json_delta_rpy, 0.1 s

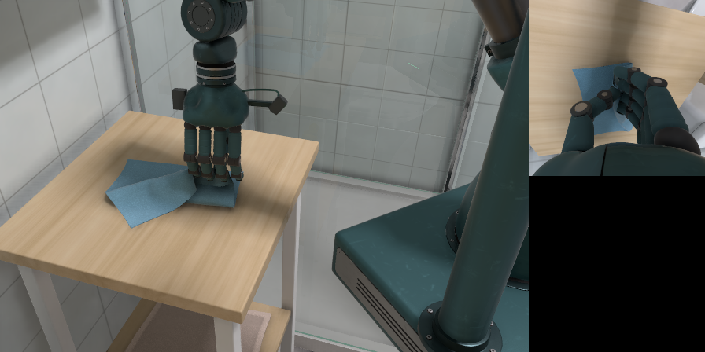R 364 287 52, -14 10 -99, -79 58 17, 0, tips 0 -4 141, 35 3 144, 12 9 147, -12 9 147, -35 3 144. Camera -292 533 543, 72 -36 -59, -45 -89 -1

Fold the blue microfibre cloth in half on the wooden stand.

{"arm": {"position": {"x": 0.5, "y": -5.9, "z": -7.0}, "rotation": {"roll": 0.9, "pitch": 0.7, "yaw": 0.0}}}
